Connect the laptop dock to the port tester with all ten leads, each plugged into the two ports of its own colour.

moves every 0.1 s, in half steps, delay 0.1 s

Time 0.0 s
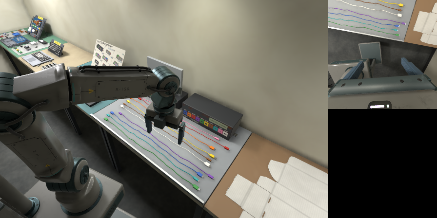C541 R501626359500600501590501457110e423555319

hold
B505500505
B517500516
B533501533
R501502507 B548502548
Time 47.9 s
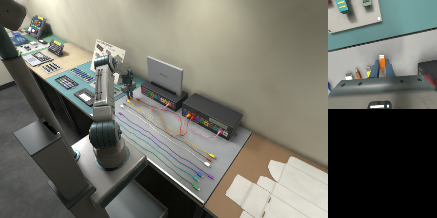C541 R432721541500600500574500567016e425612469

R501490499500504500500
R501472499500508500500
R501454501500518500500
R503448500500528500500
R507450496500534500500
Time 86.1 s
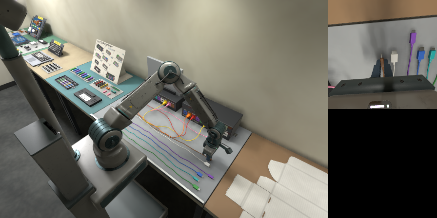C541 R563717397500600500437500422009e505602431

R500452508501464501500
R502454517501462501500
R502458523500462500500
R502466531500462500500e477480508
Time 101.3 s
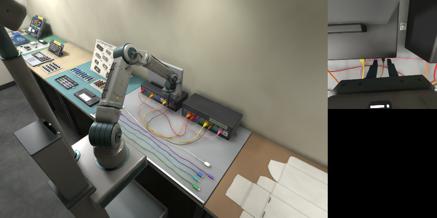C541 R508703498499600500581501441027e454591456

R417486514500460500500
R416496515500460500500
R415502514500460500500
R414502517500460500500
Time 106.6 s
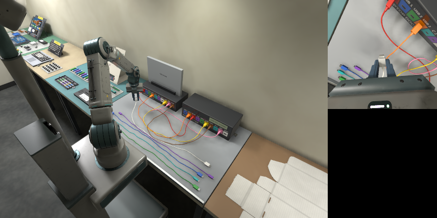C541 R454702510500600500600500497019e428584452

R578500496501540499500
R578498496501540499500
R578500496500540500500
R579504497500542500500e526522519
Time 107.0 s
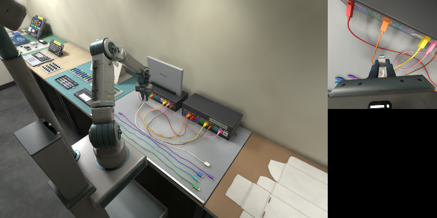C541 R470702509500600500595500469019e434587454

R578512499500542500500
R573520503500540500500
R563532507500534500500
R545542510500526500500
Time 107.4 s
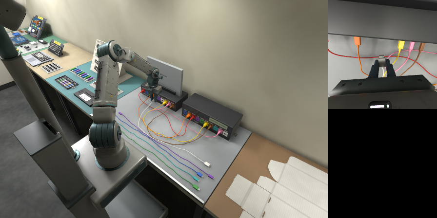C541 R486705510500600500582500443019e441593459

R526538511501516499500
R514520509501508499500
R507502507
R503498503
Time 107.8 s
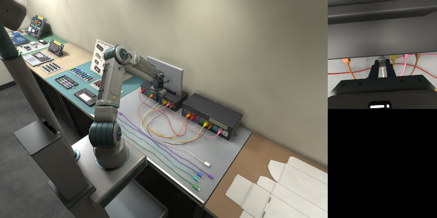C541 R491711512500600501576500434019e443598462

hold
hold
R504502504
R507502510500502503500
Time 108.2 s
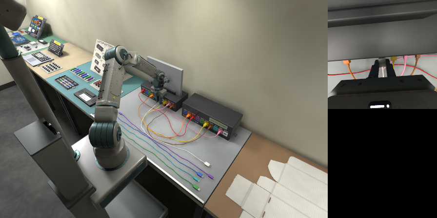C541 R491711512500600501576500435019e443598463

R509502513
R512500513
R516498518
R523500525
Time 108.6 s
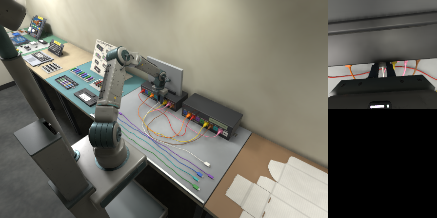C541 R493711515498600500575501434019e446601464

R522500523
hold
R508502509
R501502499
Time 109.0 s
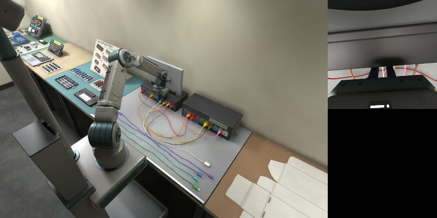C541 R494711516498600499575501434019e447602464

R499502496
hold
R500500497
R500500497
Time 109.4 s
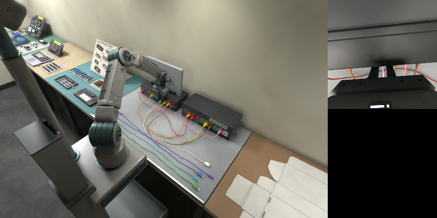C541 R494711516499600501575501434019e446601464

R499500499500500500510
R500500497500500500506
hold
hold
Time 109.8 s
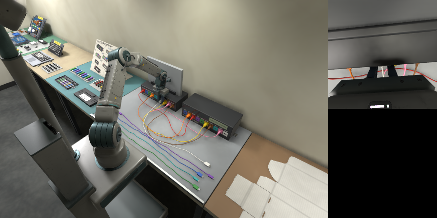C541 R494711515499600501575501434025e446600464

R499496499
R497472491500506500500
R499448479500510500500e481466479
R516446450500520500503
R533466421500528500500
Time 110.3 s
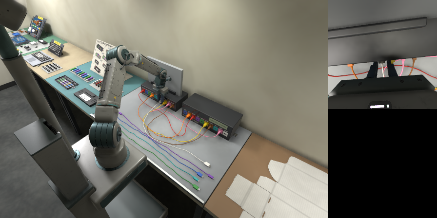C541 R494705512499600501572502431025e444595460

R548486404500534500500
R552496400499534499500
R552500400497532500500
R552500400499532501500e528480480
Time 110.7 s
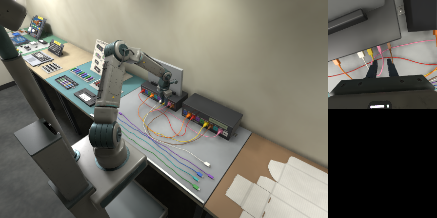C541 R503702493500600501554501416028e448587454

R553502399500534500500
R552502400500534500500
R552502400499532499500
R555500400497532500500
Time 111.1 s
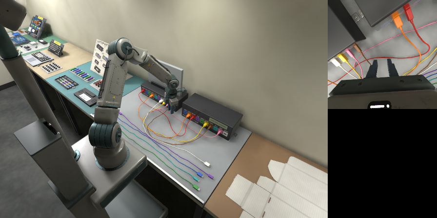C541 R514702473499600501533501406028e456584449

R552500400500534500500
R552502400500534500500e543496482
R552502400500534500500e542500483
R553502402497532500500
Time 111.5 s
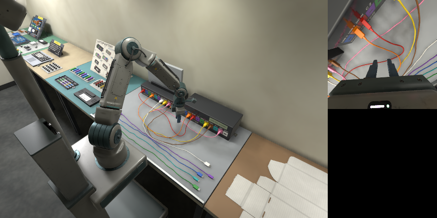C541 R525702453500600501510501400028e465582445

R552502400499532499500
R552502400500534500500
R552500400500534500500
R552502400499532501500
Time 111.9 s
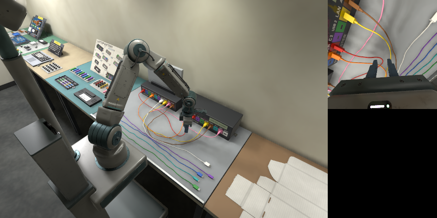C541 R536703433500600501486501401028e476583440

R552502400499532499500e556516478
R552502400499534499500e556520478
R552500400500534500500e558522474
R553502402500534500500
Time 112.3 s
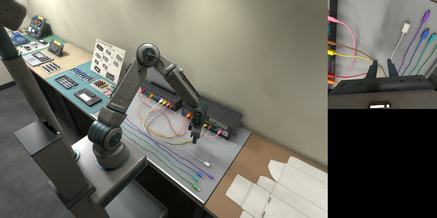C541 R547703412500600500464500407028e487587435

R552510403500532500500
R547518410499532499500
R535532432499526499500
R520538460499520499500
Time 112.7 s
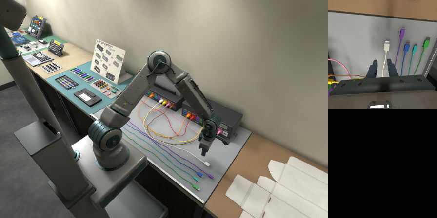C541 R557706393500600500443500418028e500593428

R508528485500510500500
hold
hold
hold
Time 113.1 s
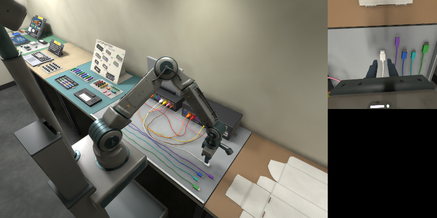C541 R559710390500600500438500421028e503596427

hold
R500518500500504500500
R499536499500508500500
R499548499e521532505
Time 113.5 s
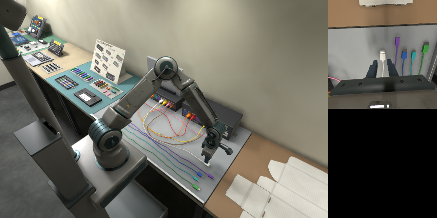C541 R559713390500600500437500423028e504598427

R500546500
R500536500
R500522500
R500510500
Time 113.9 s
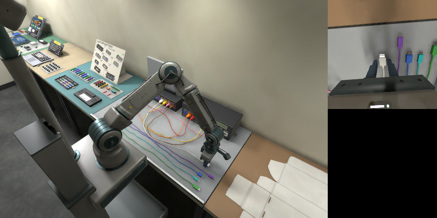C541 R559721390500600500435500424028e507603428

hold
hold
R500504500500500500472
hold
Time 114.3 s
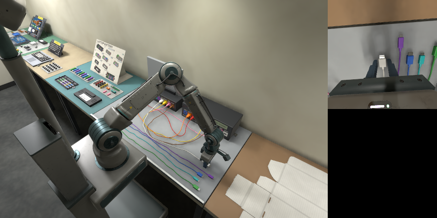C541 R559721390500600500435500424027e507602427

hold
hold
R499500499
R499482499499494501500
R500460500499486501500
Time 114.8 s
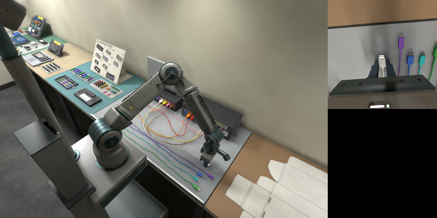C541 R559721390500600500436500423019e507602427

R503444503500476500500
R504446507500466500500
R509450513500460500500
R516456520500458500500
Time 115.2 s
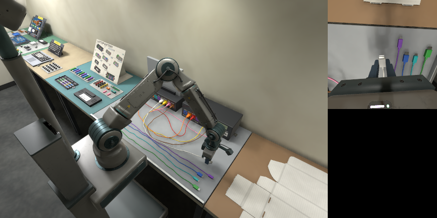C541 R560711391500600500451500413019e502594426

R522462529500458500500e486486502
R524472535501460501500e490496507
R528480539500460500500e497500506
R530486541500460500500e500502503
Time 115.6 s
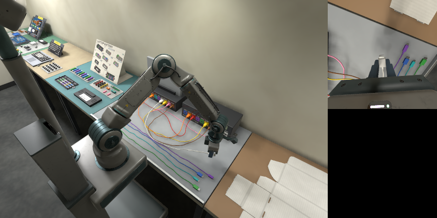C541 R564704397500600500479500402019e500593427

R532492541500460500500
R531498542500460500500
R532500544500458500500
R532500544500458500500
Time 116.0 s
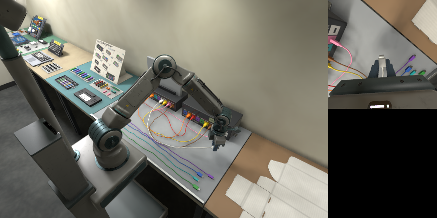C541 R570702405500600500507500400019e501594427

R531500542500460500500
R531500542501460499500
R531502542501460499500
R532504541500460500500
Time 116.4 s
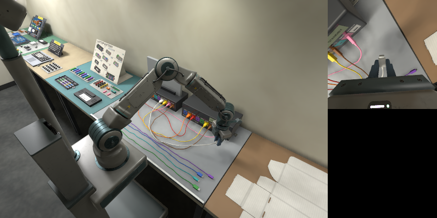C541 R576702414500600500536500407019e504597427

R532508541500460500500
R531512542500460500500e518530505
R530520538500460500500e520534506
R526526536500460500500e521536505
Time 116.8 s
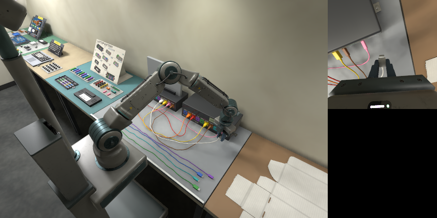C541 R583704423500600500561500420019e507603428

R522532529500468500500
R518534522501478499500
R512524513
R507510507500496500500
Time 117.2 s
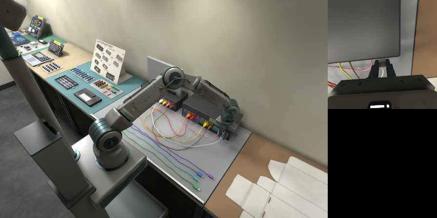C541 R587711428500600500576500434019e511609428

R504500504
hold
hold
hold
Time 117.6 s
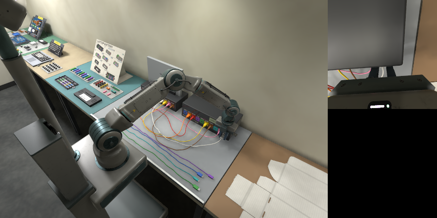C541 R588711429500600500576500435019e511610428

R503498506
R507500510
R511500512
R511500512
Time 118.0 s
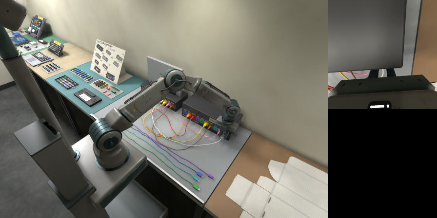C541 R589711430500600500576500435019e512611429

R516500518
R522500526
R524500526
hold
